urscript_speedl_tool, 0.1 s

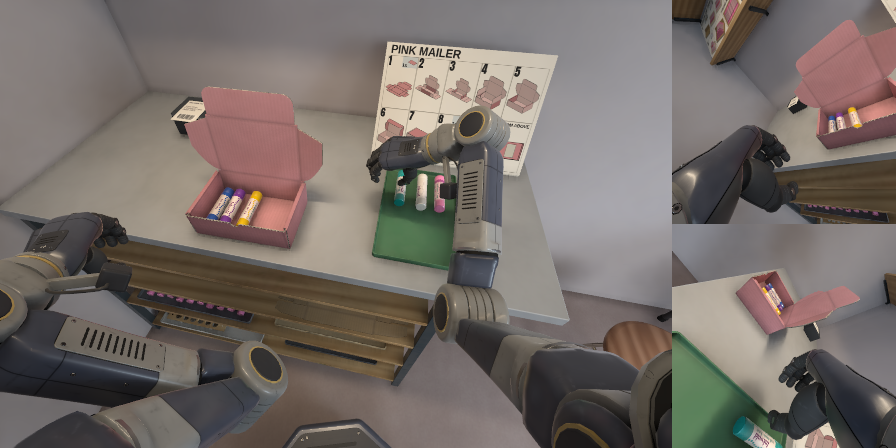R 124 468 528, -3 92 38, -97 -11 21, 42, tips 15 18 124, 21 75 126, 4 75 125, -13 75 122, -28 78 110. L -344 393 270, -10 93 36, 24 38 -89, 29, tips 15 -25 124, 21 -69 125, 4 -68 125, -12 -69 122, -27 -71 109. Base. Head -6 50. Camera 1416, 0 77 64, 100 0 0

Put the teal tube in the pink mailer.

speedl(in_tool([-0.159, -0.103, 0.097, 0.16, 0.11, -0.03]), a=5) # right
rq_move(145) # right
set_thumb([0.000, 0.000, 0.000]) # right
set_index([0.000, 0.000, 0.000]) # right
set_middle([0.000, 0.000, 0.000]) # right
set_ring([0.000, 0.000, 0.000]) # right
set_little([0.000, 0.000, 0.000]) # right
speedl(in_tool([0.000, 0.000, 0.000, 0.00, 0.00, 0.00]), a=5) # left
rq_move(179) # left
set_thumb([0.000, 0.000, 0.000]) # left
set_index([0.000, 0.000, 0.000]) # left
set_middle([0.000, 0.000, 0.000]) # left
set_ring([0.000, 0.000, 0.000]) # left
set_little([0.000, 0.000, 0.000]) # left
set_base([0.000, 0.000, 0.00])
set_head([0.00, 0.00])
